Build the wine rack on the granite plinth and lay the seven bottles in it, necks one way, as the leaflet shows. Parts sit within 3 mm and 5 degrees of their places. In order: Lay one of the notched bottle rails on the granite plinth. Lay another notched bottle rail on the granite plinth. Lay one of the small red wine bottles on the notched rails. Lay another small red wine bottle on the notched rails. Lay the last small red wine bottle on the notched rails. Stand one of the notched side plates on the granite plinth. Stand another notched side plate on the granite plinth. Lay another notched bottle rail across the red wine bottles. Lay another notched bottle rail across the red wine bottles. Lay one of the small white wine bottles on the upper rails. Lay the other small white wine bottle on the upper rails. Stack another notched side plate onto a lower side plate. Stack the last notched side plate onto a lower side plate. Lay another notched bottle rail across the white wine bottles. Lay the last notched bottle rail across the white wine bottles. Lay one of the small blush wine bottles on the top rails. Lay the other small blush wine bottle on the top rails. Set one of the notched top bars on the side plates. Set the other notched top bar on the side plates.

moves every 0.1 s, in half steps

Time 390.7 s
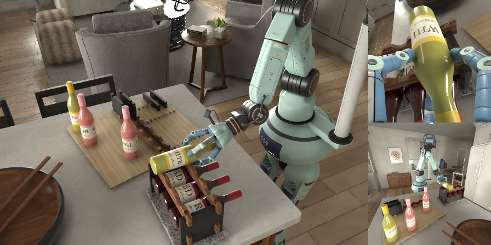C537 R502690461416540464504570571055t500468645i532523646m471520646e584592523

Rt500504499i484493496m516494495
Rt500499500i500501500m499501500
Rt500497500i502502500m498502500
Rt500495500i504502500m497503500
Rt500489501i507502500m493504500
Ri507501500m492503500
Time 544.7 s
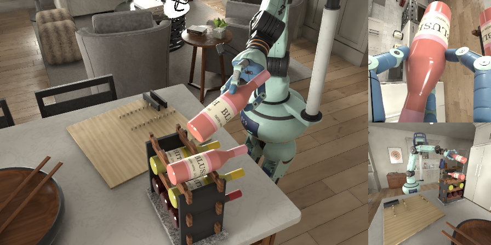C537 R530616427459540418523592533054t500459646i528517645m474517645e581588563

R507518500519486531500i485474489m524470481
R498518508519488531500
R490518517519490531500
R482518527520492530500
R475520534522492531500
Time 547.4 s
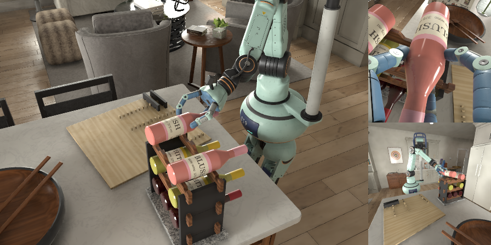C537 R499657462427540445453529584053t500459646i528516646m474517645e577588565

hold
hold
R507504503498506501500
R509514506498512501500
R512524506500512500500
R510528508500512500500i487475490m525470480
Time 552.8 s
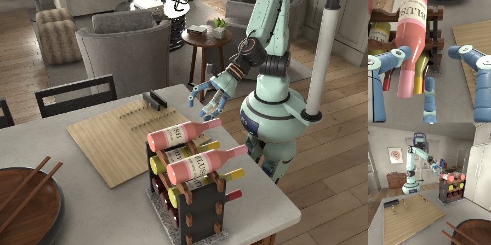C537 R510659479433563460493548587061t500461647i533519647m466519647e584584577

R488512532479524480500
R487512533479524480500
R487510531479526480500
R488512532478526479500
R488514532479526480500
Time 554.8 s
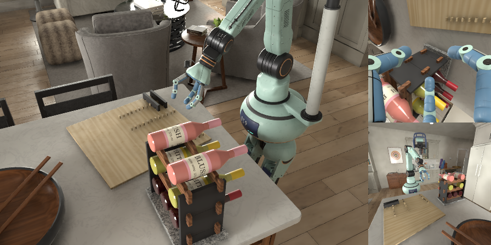C537 R495674516447578467584554494061t500461647i534519647m466519647e586582587

R483516543485530481500
R483516543486530483500
R483516543484530484500
R483518546484532484500
R482518549486532483500
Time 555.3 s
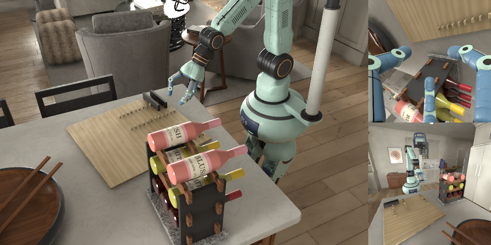C537 R491678528451582469585536462061t500461647i534519647m466519647e585582587

R482520549486532483500
R482520549486532483500
R482520549487532485500
R482518549487532485500
R482520549487532485500
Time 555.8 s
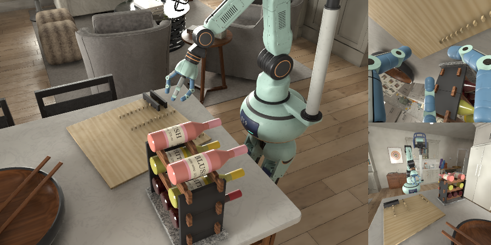C537 R486684541455585472574517434061t500461647i534519647m466519647e581583587

R482520549487534485500
R484520547487534485500
R483520546487532485500
R483518546490534485500
R486518543491532487500
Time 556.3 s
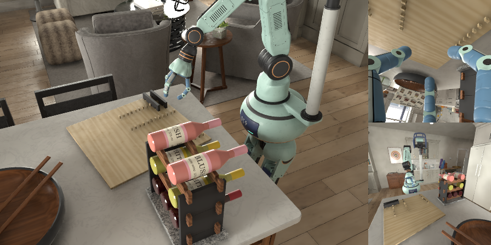C537 R482689554460588474551497414061t500461647i534519647m466519647e576584587

R492512527494520492500
hold
R500500500
hold
R498502504499502498500
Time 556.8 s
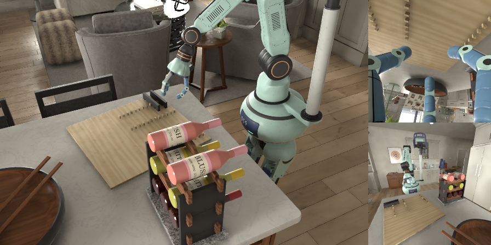C537 R480691559461589475540492409061t500461647i534519647m466519647e574584587

R492508520495514493500
R487516538490528490500
R485520545488534486500
R483518546490534485500
R485520545491534487500
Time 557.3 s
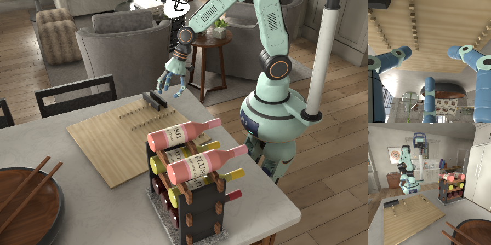C537 R477694567464590476519482403061t500461647i534519647m467519647e568586588

R485520545491536487500
R486520546491536487500
R484520547491534487500
R483520546491534487500
R485520545492536488500
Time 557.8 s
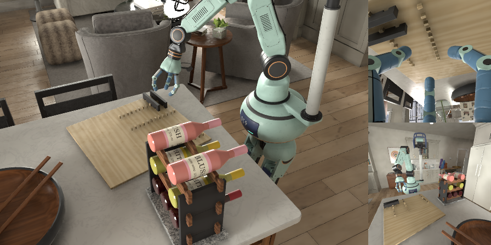C537 R473700581470593479481473406061t500461647i534519647m467519647e560589591

R485520545494536487500
R485520545494536487500
R485520545492536488500
R485520545492536488500
R485520545494536487500
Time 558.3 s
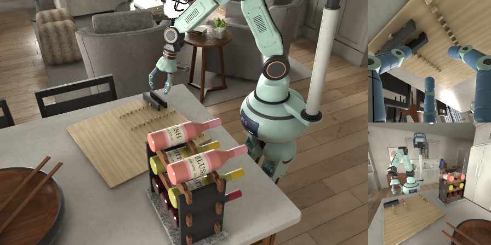C537 R468706593474595482448470420061t500461647i534519647m467519647e552592595

R485522545495536489500
R485522542496534491500
R487520538496530491500
R492516530497524492500
R493512522499518496500
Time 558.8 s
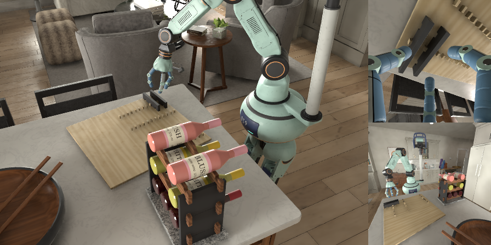C537 R465712604479596484424473441061t500461647i534519647m467519647e545597599

R495508511499508498500
hold
R500500500
hold
Rt500507500i495497500m505497500
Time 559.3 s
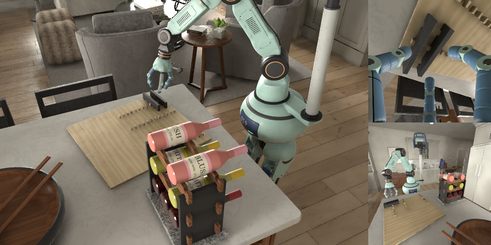C537 R464712605479596485422474444061t500461647i533519647m467519647e544597600

R500508500t500513500i490494500m511494500
R498516501502500499500t500513500i490494500m511494500
R497518499t500506500i491495500m506496500
R497516499t500504500i495498500m505497500
R498518501t500503499i498499499m503498499
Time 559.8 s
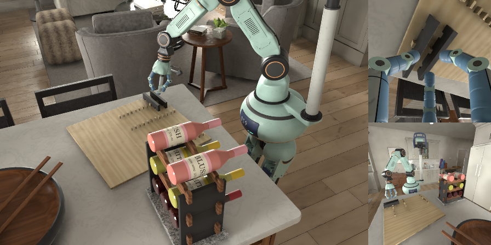C537 R464716605479597485422475443035t500475647i522513647m478513647e542599600

R498518501t500508497i493496497m508495497
R498518501t500501500i499499500m501499500
R500518500t500498501
R500518500
R500518500
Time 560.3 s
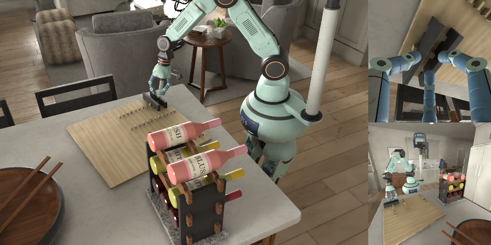C537 R464721606479597485422474443030t500477647i520512646m480511647e539601601

R500518500
R500518500
R500524500
R500528500
R500518500
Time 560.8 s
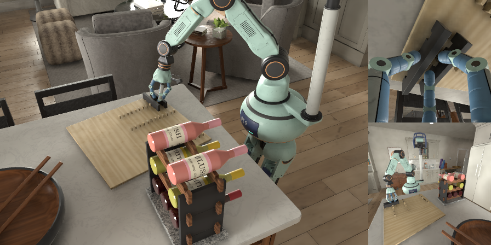C537 R464727606479597485422475444031t500476647i520512646m480511647e536604602

hold
R502500499
hold
Rt500507500i495497500m505497500
Rt500506499i496498499m504498499
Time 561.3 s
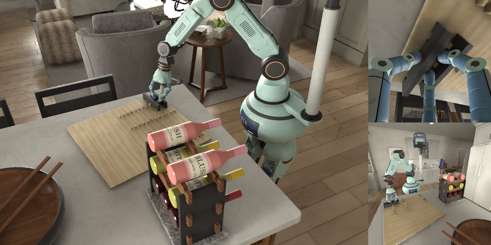C537 R464728605479597485422474443026t500479647i518511647m481511647e536604602

Rt500514494i484491492m517491492
Rt500505500i496498500m504498500
Rt500498501
Ri502499503m499499503
Ri498497501m502497501
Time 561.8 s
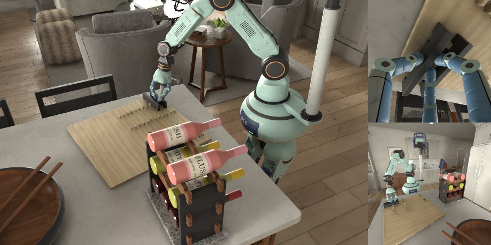C537 R464728605479597485422475443018t500480647i513508647m487508647e536604602

Rt500509496i492494495m508494495
Rt500522489i478487484m522487483
Rt500531481i469482471m531482471
R500496500t500531480i474482475m526482474
R497476499t500531480m525482476
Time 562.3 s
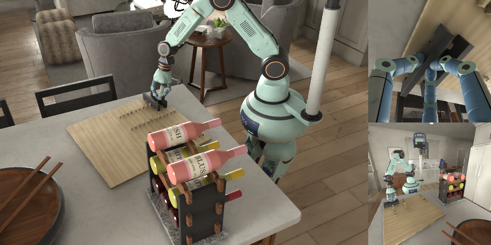C537 R464728606480597485421475444005t500483646i505506642m495505642e536604602

R497454495i474482475m527482474
R498436482502494499500
R501430466502486499500
R501426446503476498500
R504426432503470498500
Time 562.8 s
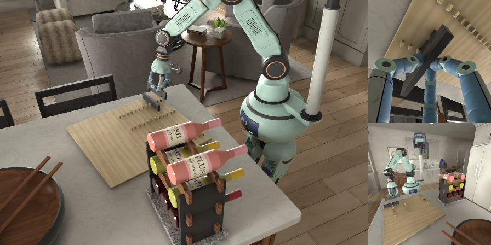C537 R464711598482597485428476435005t500483646i505505642m495505642e544597597

R504428422503466498500
R502428418503464498500
R502432418502464496500
R502432418501464497500
R502432418501464497500
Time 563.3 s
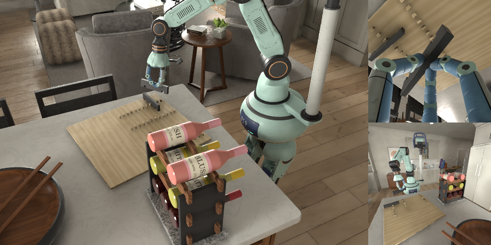C537 R466690574490598483455480413005t500483646i505505642m495505642e551593589

R504434417501464497500
R503440423499466498500
R502444428499470498500
R501456446499476498500
R503470462499482498500
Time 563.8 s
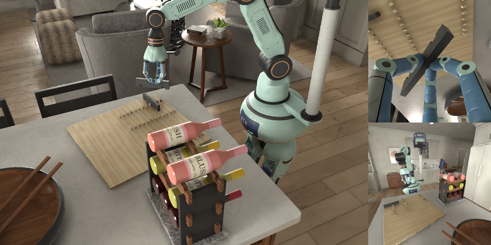C537 R467676556496598482480481404005t500483646i505505642m495505642e553593584

R501486480
hold
hold
hold
hold
hold
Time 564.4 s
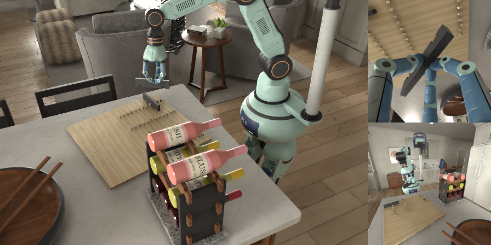C537 R467675554497598481482481404005t500483646i505505642m495505642e552593583

B500504500
B500510500
B500517500
B500524500
B499529500
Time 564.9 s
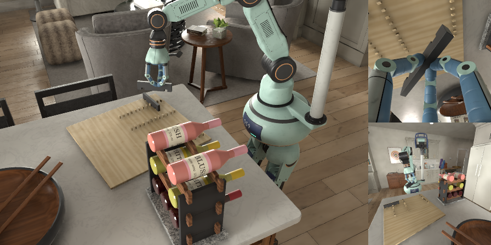C537 R470675548497598481482481404005t500483646i505505642m495505642e555593577

B499531500
B500533500
B500533501
B499532501
B499528500
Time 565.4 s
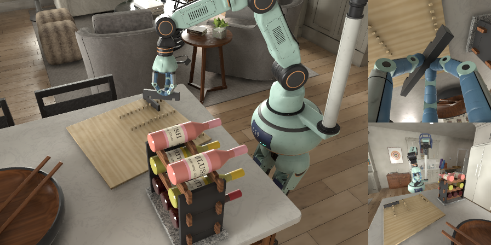C537 R478675531497598481482481403005t500483646i505505642m495505642e563593561

B500523500
B500517500
R497500502 B500510500
hold
hold
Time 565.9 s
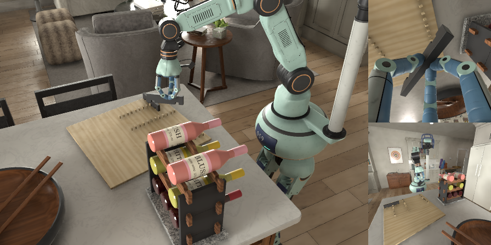C537 R481674525497598481482481403005t500483646i505505642m495505642e567593554

R500490486500494500500 B500500500
R502478460500488500500
R505470436500484500500
R504462424499480498500
R504456417497476499500
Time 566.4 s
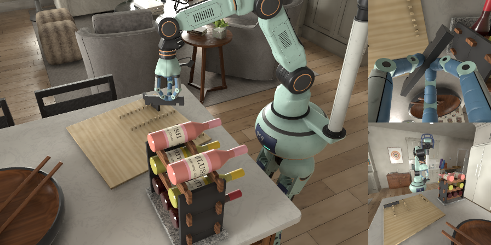C537 R482667511500598481496481402005t500483646i505505642m495505642e565594550

R505456412497474499500
R505456409497472499500
R506456406497470499500
R507456408496468498500
R506458411494466499500
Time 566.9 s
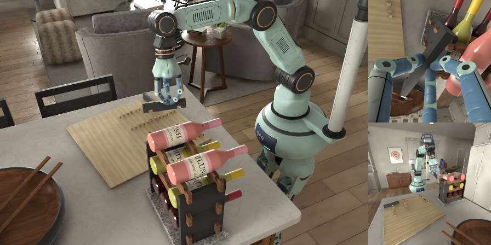C537 R485655486506598480523479405005t500483646i505505642m495505642e559601539

R505464416494468499500
R507472425494472499500
R505486443496480501500
R501498463496486501500
R500502483
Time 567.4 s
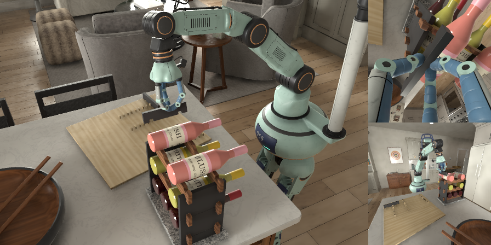C537 R486650470510597478542476413005t500483646i505505642m495505642e551611529

R499500496
hold
hold
R501516497500496500500
R501530494498494501500
R501538494498494501500
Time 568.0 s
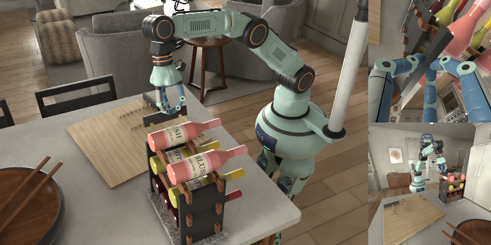C537 R486653469511597477544475414005t500483646i505505642m495505642e552611529

R502540496
R502536499500498500500
R502526499
R500514500
hold
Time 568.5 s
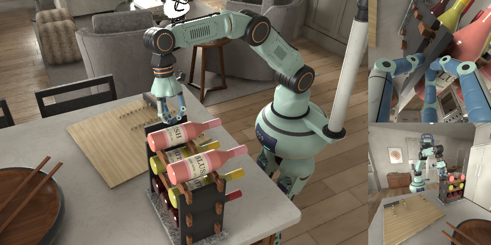C537 R487661469511597477546475415005t500483646i505505642m495505642e553610529

hold
hold
R500500500499500503500
R500502500499500506500
hold
hold
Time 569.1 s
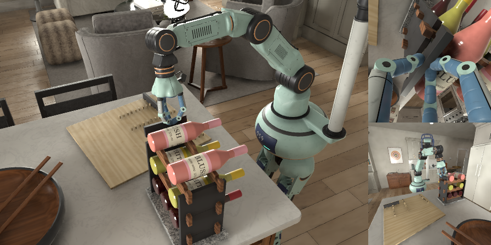C537 R486662469509597477546476415005t500483646i505505642m495505642e554608530

R500502500
R502508499
R502510499
R501510497
R501510497
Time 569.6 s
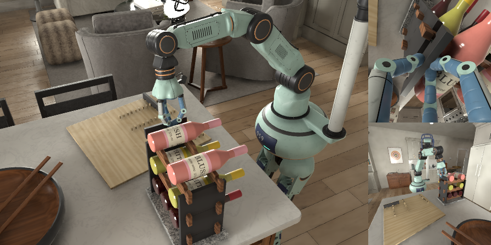C537 R487663468509597477546476415005t500483646i505505642m495505642e554608530

R500500500
hold
hold
hold
hold
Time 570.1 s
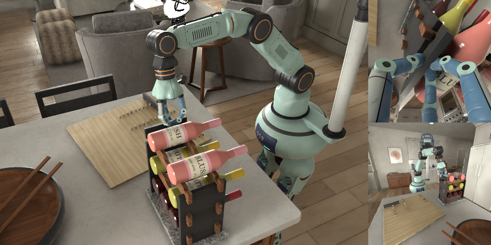C537 R487663468509597477546476415005t500484646i505506642m495505642e554608530

hold
hold
R499500498
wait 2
R497500499
hold
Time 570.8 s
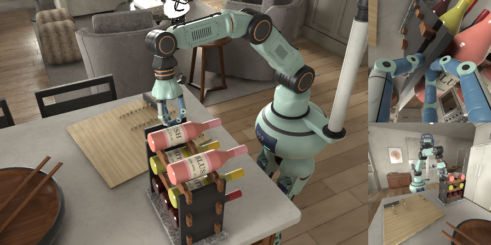C537 R486663468509597477546476415005t500484646i505506642m495505642e554609530

hold
R500502500
hold
R500502500
R501502502
hold
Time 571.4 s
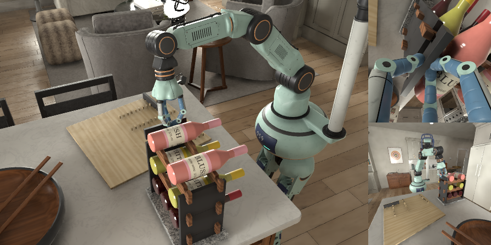C537 R486664468509597477546476415005t500484646i505506642m495505642e554608530

R503500501
hold
R503500501
hold
hold
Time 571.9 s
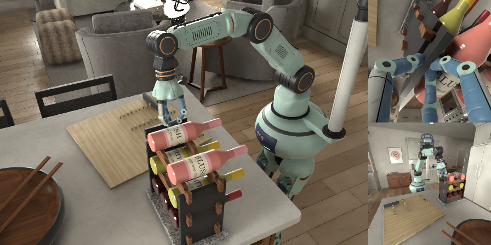C537 R487664468509597477546476415005t500484646i504506642m495505642e555608530

R500500500
R499502498
R500508500
R500510500
R500512500
R500512500
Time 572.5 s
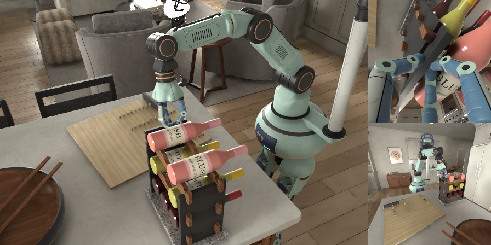C537 R487666468509597477546476415005t500484646i505506642m495505642e554608530

R500500500
hold
hold
hold
hold
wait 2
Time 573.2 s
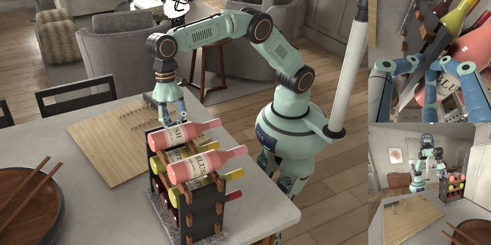C537 R487666468509597477546476415005t500484646i504506642m495505642e554608530

R498500501502500499500
R497500502
hold
R499500503
R499502503
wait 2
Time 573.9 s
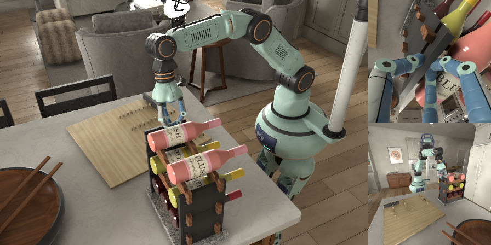C537 R486666469509597478546476415005t500484645i504506642m495506642e554609530

hold
R500500500
R501504497
R502506499
R500504500
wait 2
Rt500526484i478484480m523484479
R501504497t500512495i490493493m511493493
Rt500499500i501500500m499500500
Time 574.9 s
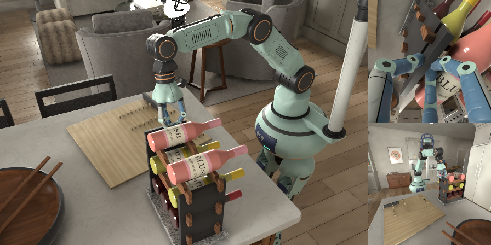C537 R486666468509597478546476415006t500483646i505506642m494506642e554609530

Rt500497500i502501500m498501500
Rt500497500i502501500m497501500
Rm498501500
R500502500t500499500
Rt500501500
Rt500500499i502501500m496502501
hold
Rt500499500i503501500m496502501
Rm496502501
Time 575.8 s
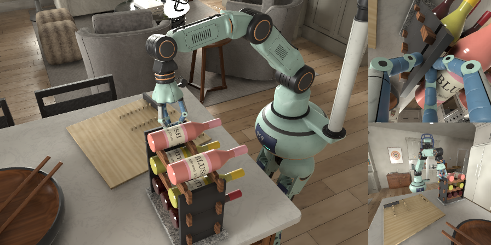C537 R486667469509597477546476415013t500480645i509509642m492507642e554608530

Rm496502501
Rm496502502
Rm496502502
Rm496502502
hold
R499502498500500500500
R499498498496500498500
R500494500489500495500i500499500
R498492501488500494500
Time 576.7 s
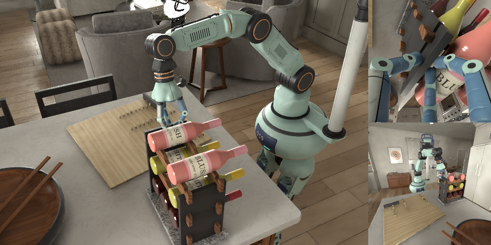C537 R486666468511595473545470416017t500479646i510509642m488509643e554608531

R498490501488500494500i499500500m499502501
R501490497489500495500t500499500i503502502m497501501
R502492499491500497500i505502502m497501501
R502492499m497501501
R502492496i503501501m497501501
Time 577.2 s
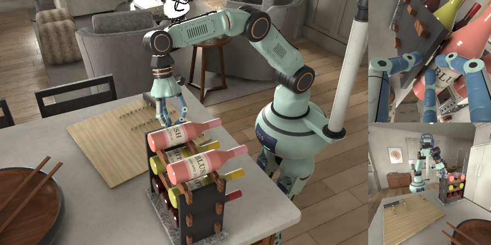C537 R487663468514593466544463418021t500479646i514510644m485510644e553608533

R502488496i503501501m497501501
R501486497t500499501i503501502
R500490500m498501501
Ri503500501m498501501
hold
Ri502500501
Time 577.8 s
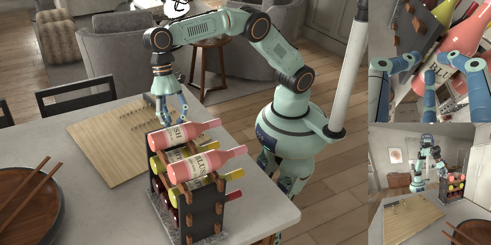C537 R487661468514593466544463418028t500478647i518511646m481511646e553608533

R500496500t500499500i503501501m498501501
R498480504
R496468512502504499500
R489490544507514495500t500499500
R482522576510522493500m499500500
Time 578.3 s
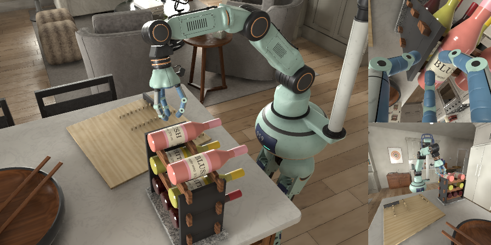C537 R485658474514594468538465414031t500476647i521512647m480512647e553607534

R478540595510528493500
R478544598511530495500
R478546598513530494500
R476546596513530494500
R476544596514530495500
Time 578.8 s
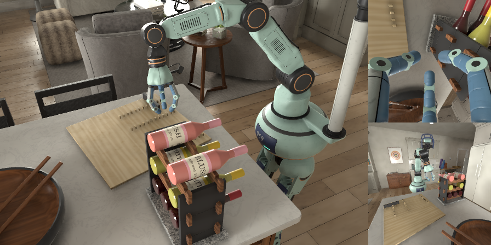C537 R479669498512595473513471405032t500476647i521512647m479512647e554603544

R478542598514530495500
R476542599512530496500
R476542599512530496500
R476540599512532496500
R476540599511532498500
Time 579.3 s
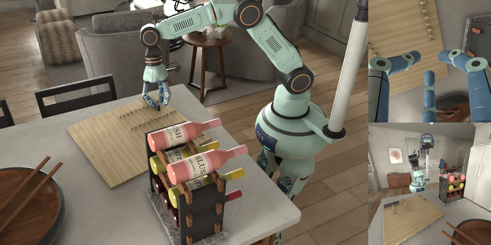C537 R471682528508598481481483403032t500476647i521512647m479512647e551603553

R476538599512530499500
R476538599512530499500
R476538599512530499500
R477540601512530499500
R476540599510530500500
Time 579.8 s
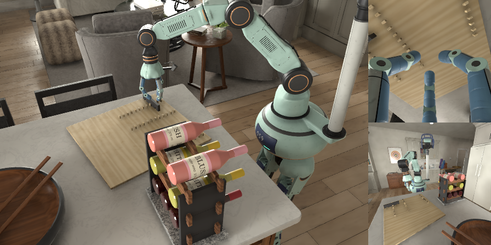C537 R465692555505599488454492412032t500476647i521512647m479512647e546607561

R476542599510530500500
R476540599510530500500
R476542599510530500500
R478542598508530502500
R478542598509530503500
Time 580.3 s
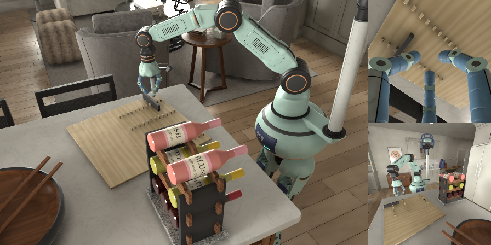C537 R458704583503600495431498428032t500476647i521512647m479512647e539614572

R480540591509526503500
R481538581507524503500
R484532562507520503500
R491526543504514502500
R496514522
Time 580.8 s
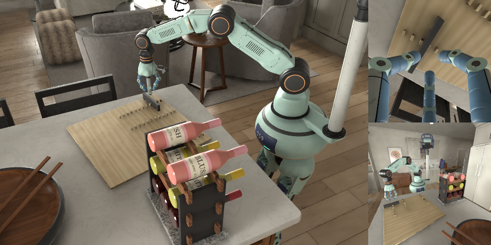C537 R454713600501600499419500441032t500476647i521512647m479512647e534623580

hold
hold
hold
hold
R502520499
